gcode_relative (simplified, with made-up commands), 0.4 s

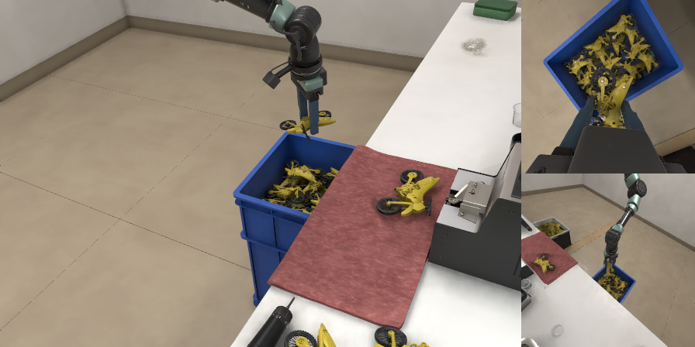R 466 75 695, 6 13 -99, 11 -99 -12, 44. Camera 169 -836 1314, 15 77 -62, 96 -26 -9

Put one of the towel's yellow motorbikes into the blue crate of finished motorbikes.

G91 G1 X0.0 Y0.1 Z-39.1 A0.0 B0.0 C0.0 S38.2
